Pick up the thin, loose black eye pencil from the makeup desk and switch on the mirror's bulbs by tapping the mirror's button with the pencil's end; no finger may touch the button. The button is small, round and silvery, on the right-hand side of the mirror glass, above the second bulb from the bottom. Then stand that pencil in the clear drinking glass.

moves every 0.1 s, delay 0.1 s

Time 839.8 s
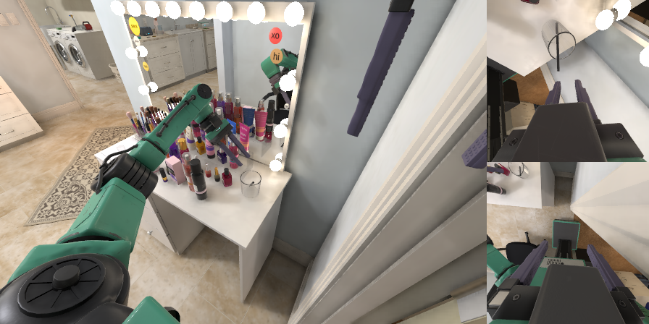C541 R540525287500600500584500446080e564497224 L503600374564573476567462564028e444567318

L499486499
hold
hold
hold
hold
hold
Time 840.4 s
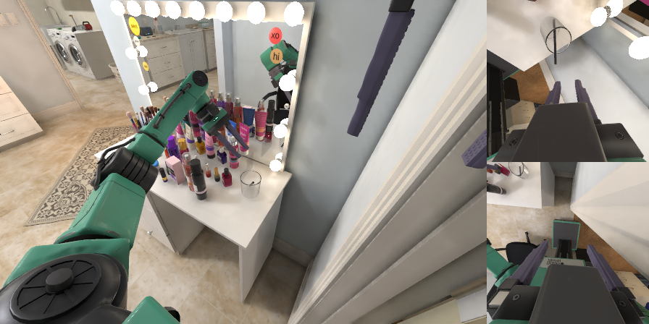C541 R540526287500600500584500446080e564497224 L502595375564573476567463564028e444566318

hold
L500499497
hold
hold
hold
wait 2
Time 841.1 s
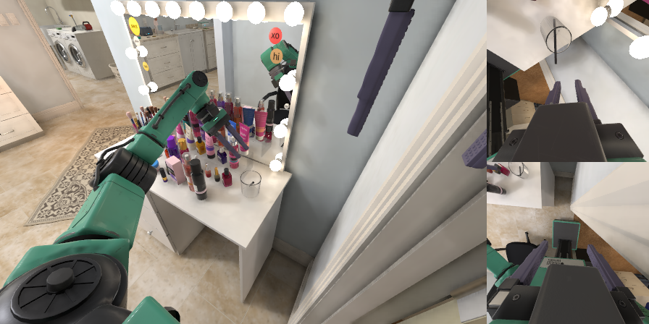C541 R540525287500600500584500446080e564497224 L502595374564573476567463564028e444566318

hold
hold
hold
hold
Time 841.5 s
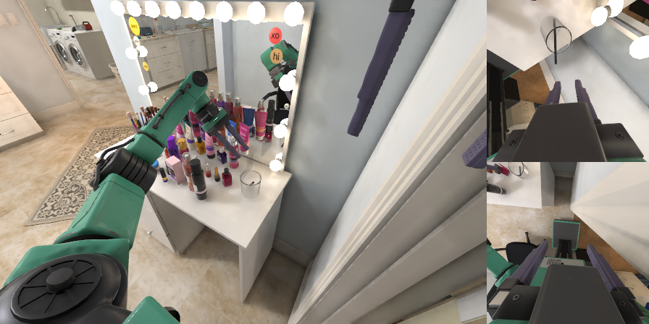C541 R540525287500600500584500446080e564497224 L502595374564573476567463564028e444566318

done
